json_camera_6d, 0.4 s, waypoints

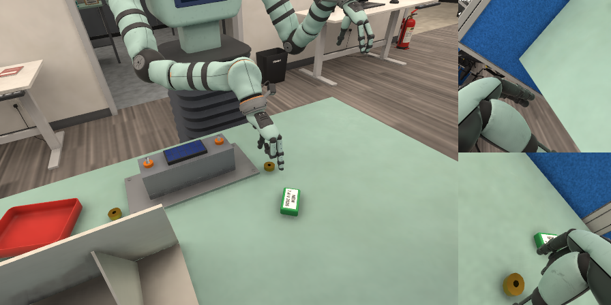R 101 8 641, 9 80 60, 40 52 -75, 60, tips 13 -10 103, 13 89 104, 5 37 67. L 360 -315 763, 9 79 60, -40 -53 75, 81, tips 13 10 103, 18 -89 104, 3 -90 105. Base. Camera 1293, -9 -79 -60
{"right": {"position": [0.101, 0.008, 0.641], "rotation": [0.910, -0.311, 0.273, 0.403, 0.521, -0.753], "gripper": 0.060, "thumb": [0.013, -0.010, 0.103], "index": [0.013, 0.089, 0.104], "middle": [0.005, 0.037, 0.067]}, "left": {"position": [0.360, -0.315, 0.763], "rotation": [-0.913, 0.305, -0.270, -0.398, -0.526, 0.751], "gripper": 0.081, "thumb": [0.013, 0.010, 0.103], "index": [0.018, -0.089, 0.104], "middle": [0.003, -0.090, 0.105]}, "base": [0.000, 0.000, 0.000]}

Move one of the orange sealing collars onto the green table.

{"right": {"position": [0.095, 0.004, 0.639], "rotation": [0.910, -0.311, 0.273, 0.403, 0.521, -0.752], "gripper": 0.050, "thumb": [0.013, -0.001, 0.102], "index": [0.013, 0.082, 0.104], "middle": [0.005, 0.037, 0.062]}, "left": {"position": [0.360, -0.315, 0.763], "rotation": [-0.913, 0.305, -0.270, -0.398, -0.526, 0.752], "gripper": 0.081, "thumb": [0.013, 0.010, 0.103], "index": [0.018, -0.089, 0.104], "middle": [0.003, -0.090, 0.105]}, "base": [0.000, 0.000, 0.000]}
